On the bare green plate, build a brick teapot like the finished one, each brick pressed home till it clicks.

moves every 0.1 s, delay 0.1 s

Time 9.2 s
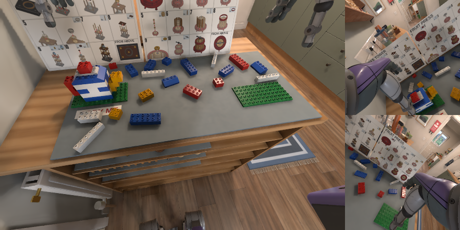C555 R562533331500600500483500599096t515488623i521606624m504606625r487607622e615492249 L438526337500600500517500401096t515512623i521394624m504394625r487393622e393514268 E490555

hold
R501500500
R503499500
R507499499500501501500
R511499498e506509494
R515498497501501501500e506510492
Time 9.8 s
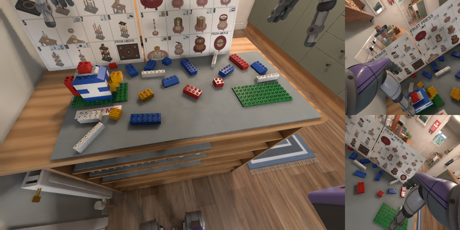C555 R563533330499600500484500599096t515488623i521606624m504606625r487607622e616493249 L438526337500600500517500401096t515512623i521394624m504394625r487393622e393514268 E490555

R517498497501501502500e508514491
R518500497500500502500e509518492
R517502496500500502500e509521493
R515503496500499503500
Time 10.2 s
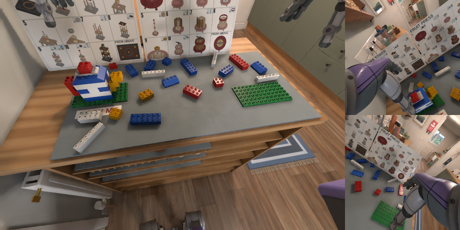C555 R570532329497600501485499599096t515488623i521606624m504606625r487607622e619500245 L438527337500600500517500401096t515512623i521394624m504394625r487393622e393514268 E490555

R513504496499497503500
R509506497499494503500e506527503
R504506499499493502500e505530509
R499506501499492502500e503529513
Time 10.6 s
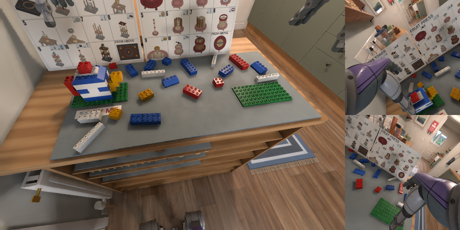C555 R575534328492600500482498598096t515488623i521606624m504606625r487607622e623511244 L438526337500600500517500401096t515512623i521394624m504394625r487393622e393514268 E490555

R494505501500490501500e501525515
R490503502500489500500
R487501503500488499500
R485500504501487498500e495513522 Le501500500
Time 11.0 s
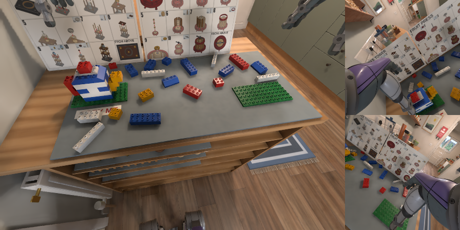C555 R573536328490599499466498594096t515488623i521606624m504606625r487607622e623522250 L438526337500600500517500401096t515512623i521394624m504394625r487393622e393514268 E490555

R484498504501488497500
R484496503501488497500
R485496503501489497500
R487495503502491496500e495497515
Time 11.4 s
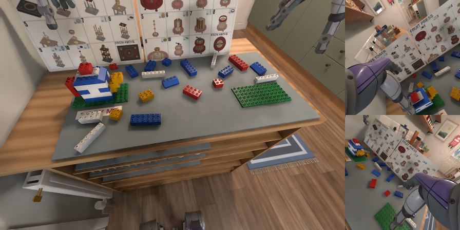C555 R567536330494600498449499586096t515488623i521606624m504606625r487607622e620530262 L438528337500600500517500401096t515512623i521394624m504394625r487393622e393515268 E490555

R490496502501493496500
R494495500501495497500
R495498500501496499500
Re503487494
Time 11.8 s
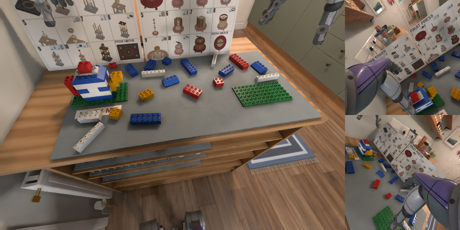C555 R562533331500600500439500580096t515488623i521606624m504606625r487607622e617529268 L438526337500600500517500401096t515512623i521394624m504394625r487393622e394514268 E490555

R499500500500500500500
hold
hold
Re505488492
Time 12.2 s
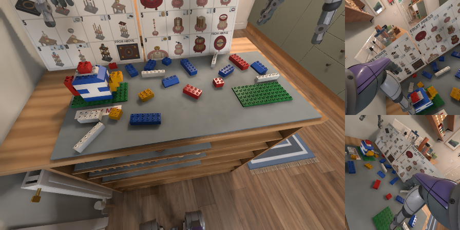C555 R561533331500600500438500579096t515488623i521606624m504606625r487607622e617529268 L438526337500600500517500401096t515512623i521394624m504394625r487393622e394514268 E490555

hold
hold
R500498500 L500498500
R500489500e497498504 L500489500e505504507
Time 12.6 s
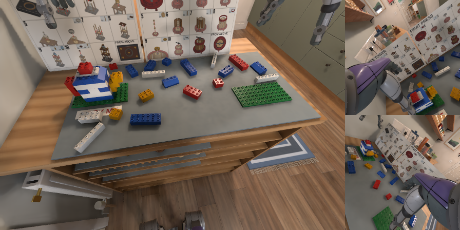C555 R561534331500600500438500579096t515488623i521606624m504606625r487607622e618526267 L438527337500600500517500401096t515512623i521394624m504394625r487393622e393515268 E490555

R500480499501500500500e495493507 L500480499501500500500e510505511
R500476500e494490508 L500475499e511498510
R500474500e493488509 L500474500e512493509
R500478500e494488507 L500479500e512493508
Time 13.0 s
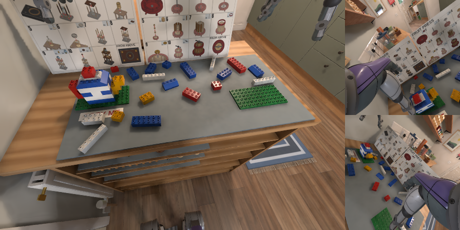C555 R561532332500600501438499579096t515488623i521606624m504606625r487607622e616530271 L438525338500600501517501401096t515512623i521394624m504394625r487393622e397521273 E490555

R500484501e495489505 L500484501e511496506
R500495501499500500500e495498504 L500495501499500500500e510504506
R500500501499500500500 L500501501e507507505
hold
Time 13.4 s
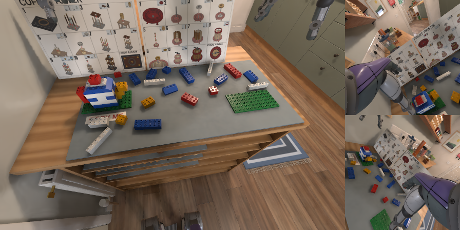C555 R561533335500600501438499579096t515488623i521606624m504606625r487607622e613535276 L438526341500600501517500401096t515512623i521394624m504394625r487393622e401528279 E490555

hold
hold
hold
B502498497
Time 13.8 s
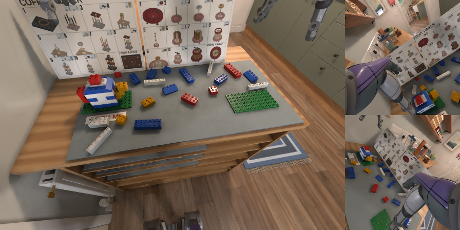C555 R561533335500600500438500579096t515488623i521606624m504606625r487607622e613535276 L438527341500600500517500401096t515512623i521394624m504394625r487393622e401529279 E490555

B506492490
B510485480
B515478472
B519473465
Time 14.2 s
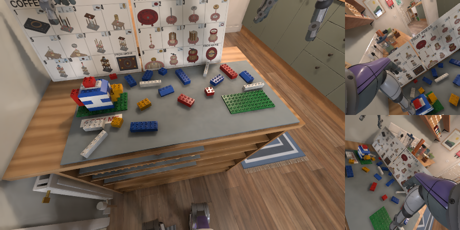C555 R561533335500600500438500579096t515488623i521606624m504606625r487607622e613535276 L438527341501600500517500401096t515512623i521394624m504394625r487393622e402529279 E490555

B521469461
B522466457
B523466456
B522467457
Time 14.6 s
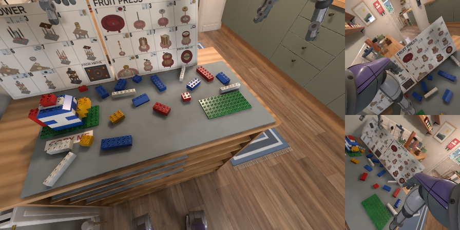C555 R561533335500600500438500579096t515488623i521606624m504606625r487607622e613535276 L438527341500600500517500401096t515512623i521394624m504394625r487393622e402529279 E490555

B520470462
B518474467
B514480473
B509486482
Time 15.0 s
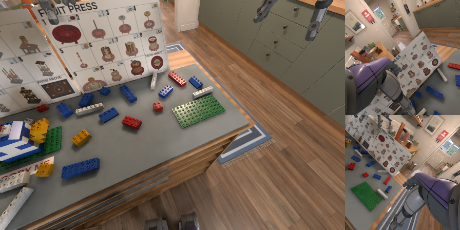C555 R561533335500600500438500579096t515488623i521606624m504606625r487607622e612535276 L438527341500600500517500401096t515512623i521394624m504394625r487393622e401529279 E490555

B505493491
hold
hold
hold
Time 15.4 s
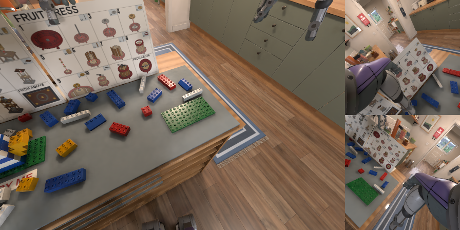C555 R561533335500600500438500579096t515488623i521606624m504606625r487607622e612535276 L438527341500600500517500401096t515512623i521394624m504394625r487393622e401529279 E490555

hold
hold
hold
hold
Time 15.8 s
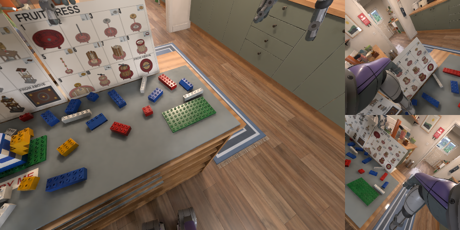C555 R561533335500600500438500579096t515488623i521606624m504606625r487607622e613535276 L438527341500600500517500401096t515512623i521394624m504394625r487393622e401529279 E490555

E503500
E521500
E551500
E578500
E588500
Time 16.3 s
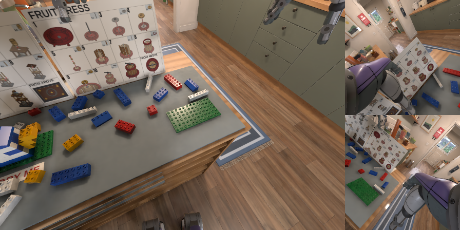C555 R569533329500600500445500583096t515488623i521606624m504606625r487607622e616535267 L447527346500600500509500400096t515512623i521394624m504394625r487393622e406529287 E495555

E575500
E547500
hold
hold
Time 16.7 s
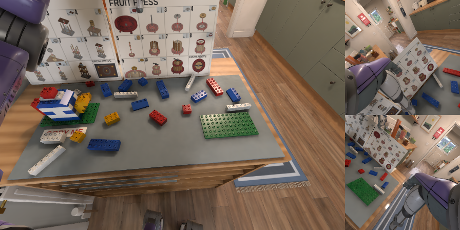C555 R597533301500600500475500597096t515488623i521606624m504606625r487607622e621535227 L486527356500600500476500403096t515512623i521394624m504394625r487393622e428529314 E514555

hold
hold
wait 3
Lr500504501
Li501500500m501500500r500524499
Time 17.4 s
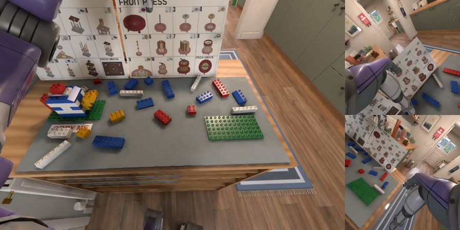C555 R598533298500600500478500597096t515488623i521606624m504606625r487607622e620535223 L490527356500600500473500404096t515512623i521394624m504394625r487393622e430529316 E515555

Li502500500m502500500r501558481
Li502500500r502559455
Lr503537450
hold
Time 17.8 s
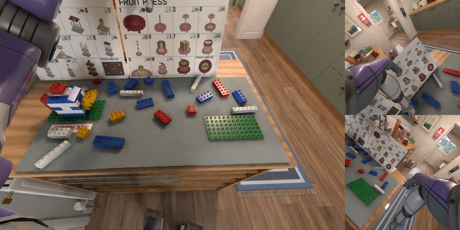C555 R598533298500600500478500597096t515488623i521606624m504606625r487607622e620535223 L490527356500600500473500404096t515512623i523395624m506394625r489457590e430529316 E515555

hold
Lr500500494
hold
Rr500497501
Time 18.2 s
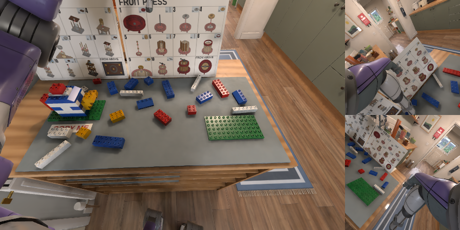C555 R598533298500600500478500597096t515488623i521606624m504606625r487607622e620535223 L490527356500600500473500404096t515512623i523394624m506394625r490460568e430529316 E515555

Ri501500500m501500500r500476499
Ri502500500m502500500r501442481
Ri502500500r502440455
Rr503463450
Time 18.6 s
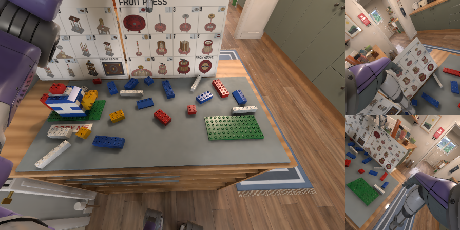C555 R598533298500600500478500597096t515488623i522605624m505606625r487562613e620535223 L490527356500600500473500404096t515512623i523394624m506394625r490460566e430529316 E515555

hold
Rr501499486
Rr500500494
L500501500t500496501i501507501m500504500
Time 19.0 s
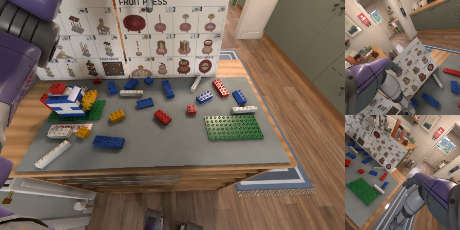C555 R598533298500600500478500597096t515488623i523606624m506606625r490540569e620535223 L490527356500600500473500404096t515512623i523394624m506394625r490460566e430529316 E515555

L500505500500502500500t500491501i501513501m500509500
L501512500500506500500t500489501i500514501m500512500e489503497
L502526501500513500500t500487500i500512500m500512500e478507493
L502537502500519500500t500488500i500511500m500512500e476516491
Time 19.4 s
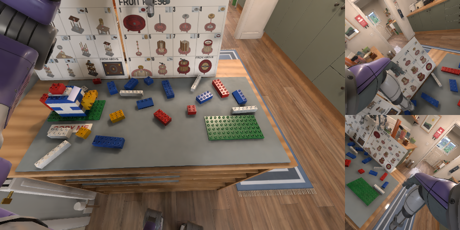C555 R598533298500600500478500597096t515488623i523606624m506606625r490540566e620535223 L490530356500600500467500406081t515502624i524409626m506404625r490460566e428530315 E515555

L502542502500523500500t500487500i500511500m500512500
L503543502500525500500t500486500i500511500m500512500
L504544502500526499500t500489500i500505500m500511500
L504544502500526499500t500497500i500504500m500505500
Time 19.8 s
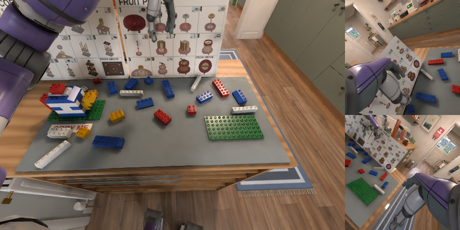C555 R598533298500600500478500597096t515488623i523606624m506606625r490540566e620535223 L491549357500600500436500423050t515486624i524422626m506419625r490460566e420539311 E515555

L503545502500527500500t500498500m500504500
L504543502500526500500t500496499i500504499m500503499
L504543502500524500500t500501500i500501500m500501500
L503545501500521500500t500497500i500502500m500502500
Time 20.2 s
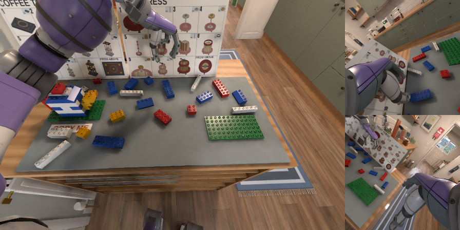C555 R598533298500600500478500597096t515488623i523606624m506606625r490540566e620535223 L493568358500600500411500454041t515481624i524426625m506425625r490460566e417549308 E515555

L501544501500514500500t500500501i500499500m501500500
L501544500500507500500t500499500
L501543500
L500537500501501500500e498512493
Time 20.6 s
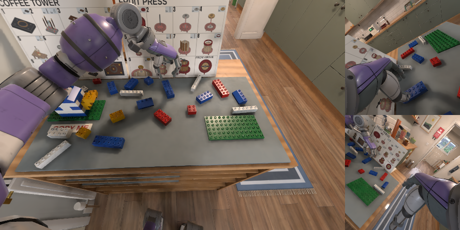C555 R598533298500600500478500597096t515488623i523606624m506606625r490540566e620535223 L494588358500600500404500471041t515481624i524425625m507425625r490460566e419557305 E515555

L500522500
L499506500500500500500
L500500500
hold
hold
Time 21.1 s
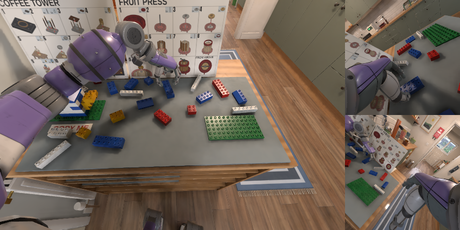C555 R598533298500600500478500597096t515488623i523606624m506606625r490540566e620535223 L494596358500600500404500471041t515481624i524425625m507425625r490460566e418561303 E515555

L500507500
L500514500t500498500i500502500m500502500
L500515500t500495500i500504500m500504500
L500512500i500504500
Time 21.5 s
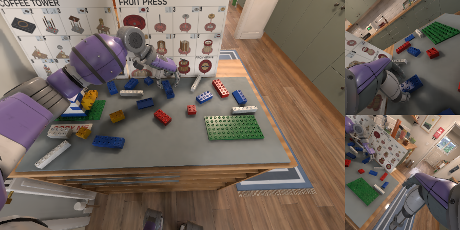C555 R598533298500600500478500597096t515488623i523606624m506606625r490540566e620535223 L494600358500600500404500471039t515480624i524426625m507426625r490460566e418562303 E515555

L500507500t500496500i500504500m500504500
L500502500t500496500i500504500m500504500
Li500504500m500504500
Lt500501500i500504500m500501500
Lt500496499i500501500m499501500
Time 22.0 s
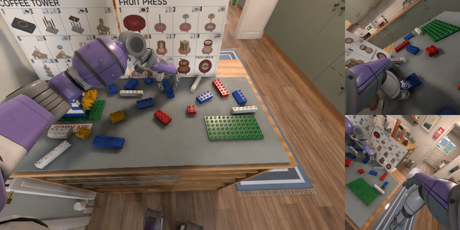C555 R598533298500600500478500597096t515488623i523606624m506606625r490540566e620535223 L494602358500600500404500471029t515476624i524431625m507431625r490460566e419563302 E515555

Lt501488497i499504499m499504498r500500498
Lt501481495i499506498m499507497r500500497
Lt501482495i499508498m500508497r500500497
L500499500i499509498m500509498r500500497
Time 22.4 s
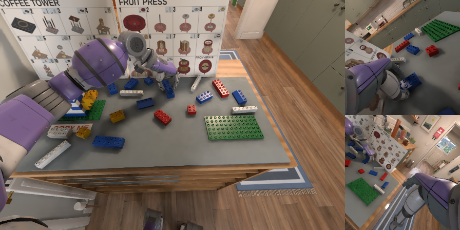C555 R598533298500600500478500597096t515488623i523606624m506606625r490540566e620535223 L494602358500600500404500471027t515474624i524432625m506432625r490460564e419563302 E515555

L500493500r500500497
L502486499500499500500r500500497
L509485494500494500500m500509497r500500497
L518487487500488500500
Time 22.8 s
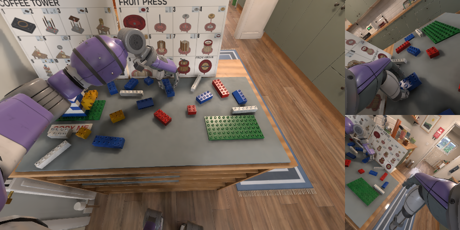C555 R598533298500600500478500597096t515488623i523606624m506606625r490540566e620535223 L494600358500600500404500471027t515474624i524432625m506432625r490460561e419562303 E515555

L531489477500481500500r500499497
L542489469500474500500
L548489465500470500500
L549490465500469500500r500499499
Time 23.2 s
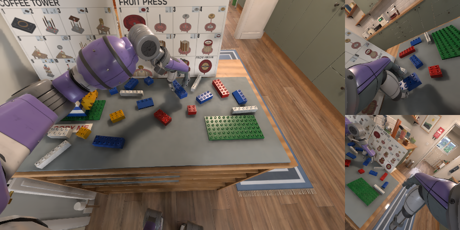C555 R598533298500600500478500597096t515488623i523606624m506606625r490540566e621535223 L507594349500600500416500445027t515474624i524432625m507432625r490459557e422564303 E515555

L550492465500468500500
L550494465500468500500
L549498464499469500500r500498499e569503501
L550501463499468500500e570489502
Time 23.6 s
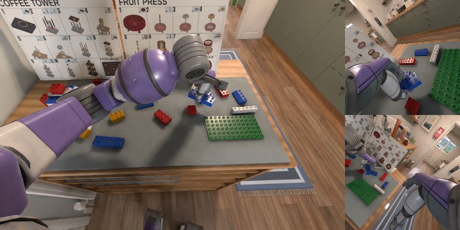C555 R598533298500600500478500597096t515488623i523606624m506606625r490540566e620535223 L528590333500600500450500413027t515474624i524432625m507432625r490458556e446570306 E515555

L547503466500470500500e567479501
L542504470500473500500e561478496
L530505478500481500500e544482495
L518505487500489500500e525487496
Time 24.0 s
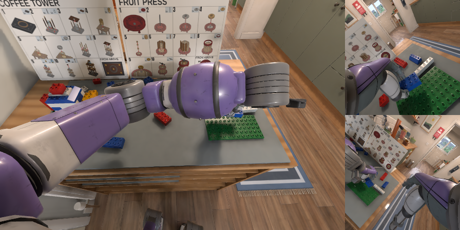C555 R598533298500600500478500597096t515488623i523606624m506606625r490540566e620535223 L548592318500600499493499400027t515474624i524432625m507432625r490456555e475563305 E515555

L507508495500495500500e510493499
L501510499e501497501
L500507500
hold
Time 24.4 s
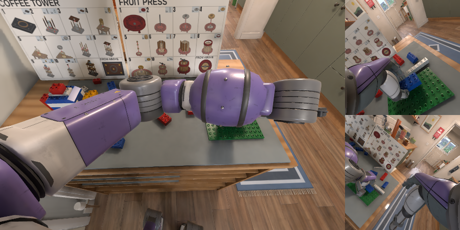C555 R598533298500600500478500597096t515488623i523606624m506606625r490540566e620535223 L553595315499600500503500400027t515474624i524432625m507432625r490456555e481560304 E515555

L500500500
hold
hold
R500502500t500505501i500491501m500494500 L500505500501500500500e500499501
R500504500t500511501i500486501m500489500 L500509500502500500500e500498501
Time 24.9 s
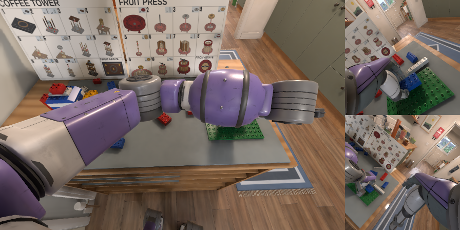C555 R598533298500600500478500597096t515488623i523606624m506606625r490540566e620535223 L553595315500600500503500400027t515474624i524432625m507432625r490456555e481560305 E515555

Rt500511501i501486500m500488500 L500509500e500497501
Rt500513500i501489500m500488500 L500508500e500496502
Rt500512500i500488500m500488500 L500507500e500496502
Rt500512500i500487500m500488500 L500505500e500496502
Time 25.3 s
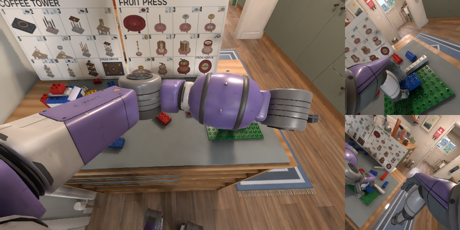C555 R598534298500600500478500597075t515501624i524589625m506593625r490540566e621535223 L553599315500600502503502400027t515474624i524432625m507432625r490456555e481558305 E515555

Rt500513500i500489500m501488500
Rt500510500i500495500m501490500
Rt500503500i500498500m500495500
Rt500502500m500497500
